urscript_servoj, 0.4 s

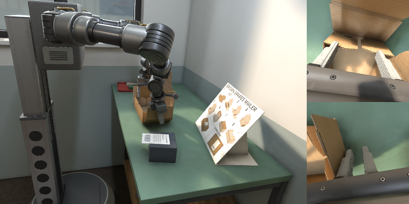R joints 89 37 -123 110 -46 -20 -24, 497 -233 918, 21 14 -97, 2 -99 -14, 20. L joints 86 9 -111 92 -69 -4 84, 486 77 932, 0 0 -100, 100 2 0, 80. Torso joints 855. Base. Camera 203 -1137 1407, 24 89 -38, 97 -24 6
servoj([1.5570, 0.6409, -2.1467, 1.9112, -0.7989, -0.3408, -0.4120]) # right
rq_move(208) # right
servoj([1.5037, 0.1539, -1.9373, 1.6124, -1.1983, -0.0757, 1.4718]) # left
rq_move(70) # left
set_torso([0.855])
set_base([0.000, 0.000, 0.0000])

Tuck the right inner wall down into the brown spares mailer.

servoj([1.5417, 0.6798, -2.1081, 1.9176, -0.7293, -0.2959, -0.4499]) # right
rq_move(184) # right
servoj([1.4888, 0.1502, -1.9451, 1.5879, -1.1845, -0.0778, 1.4553]) # left
set_base([0.000, 0.000, -0.0001])
